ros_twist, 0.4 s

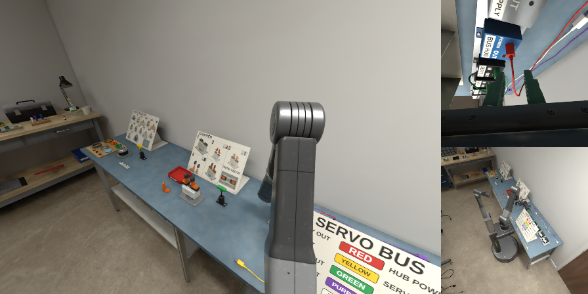R 533 47 126, 30 -57 -76, 91 42 5, 28. Base. Camera -94 54 755, 71 50 -50, 58 -82 0

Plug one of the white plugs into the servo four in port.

twist: {linear: {x: 0.107, y: -0.018, z: 0.123}, angular: {x: 0.85, y: 0.05, z: -0.66}}
gripper: {position: 0.031}
cmd_vel: {linear: {x: 0.000, y: 0.000}, angular: {z: 0.000}}
